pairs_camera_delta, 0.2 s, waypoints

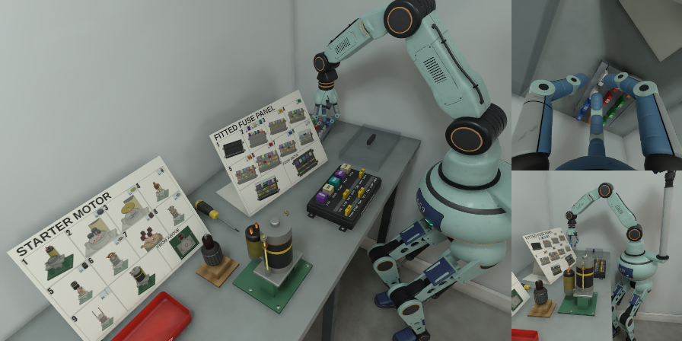R 286 -201 1331, 10 80 60, -84 -26 48, 25, tips 0 -23 147, 17 9 147, -17 10 146. Base. Camera 774, -10 -79 -60

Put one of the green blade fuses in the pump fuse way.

position x=-20 y=-35 z=+49 rotation rx=+0.6 ry=-0.2 rz=+0.0 grip=-1 index index_x=+1 index_y=+0 index_z=+0 middle middle_x=-1 middle_y=+0 middle_z=+0 | base forward=+0 left=+0 turn_left=+0.0
